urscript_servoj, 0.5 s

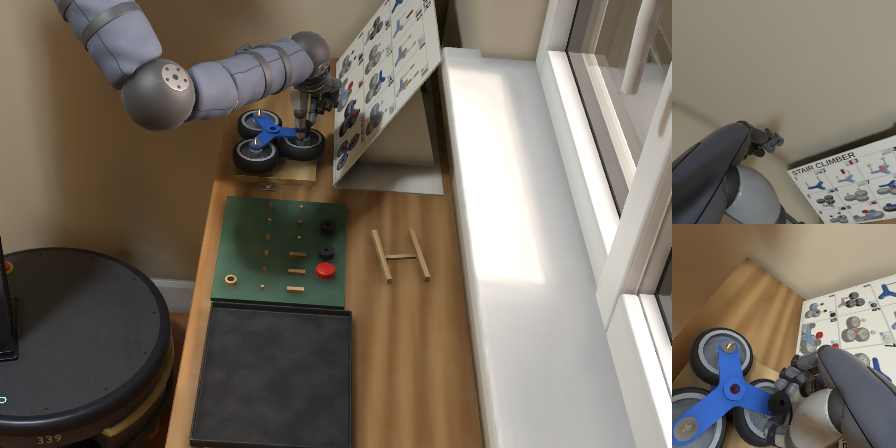R joints 35 47 -58 94 74 -49 -34, 491 -173 838, 0 -1 -100, 42 91 -1, 35, tips 15 22 125, 24 71 125, 7 72 125, -10 40 66, -22 39 60. L joints 87 -7 -36 71 26 -115 41, 610 -23 1313, 0 0 -100, -100 0 0, 96, tips 15 12 123, 21 -106 124, 4 -106 125, -13 -107 122, -28 -104 102. Torso joints 782. Camera 111 -1605 1815, 24 74 -63, 97 -24 8
servoj([0.6153, 0.8176, -1.0122, 1.6472, 1.2924, -0.8523, -0.5974]) # right
rq_move(163) # right
set_thumb([0.015, 0.022, 0.125]) # right
set_index([0.024, 0.071, 0.125]) # right
set_middle([0.007, 0.072, 0.125]) # right
set_ring([-0.010, 0.040, 0.066]) # right
set_little([-0.022, 0.039, 0.060]) # right
servoj([1.5207, -0.1154, -0.6364, 1.2462, 0.4526, -2.0091, 0.7183]) # left
rq_move(0) # left
set_thumb([0.015, 0.012, 0.123]) # left
set_index([0.021, -0.106, 0.124]) # left
set_middle([0.004, -0.106, 0.125]) # left
set_ring([-0.013, -0.107, 0.122]) # left
set_little([-0.028, -0.104, 0.102]) # left
set_torso([0.782])

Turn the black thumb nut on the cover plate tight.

servoj([0.7992, 0.6472, -1.0713, 1.3104, 1.6557, -1.3105, -1.5108]) # right
set_thumb([0.015, 0.021, 0.125]) # right
set_middle([0.006, 0.072, 0.125]) # right
set_little([-0.021, 0.039, 0.060]) # right
servoj([1.5212, -0.1165, -0.6364, 1.2489, 0.4527, -2.0123, 0.7200]) # left
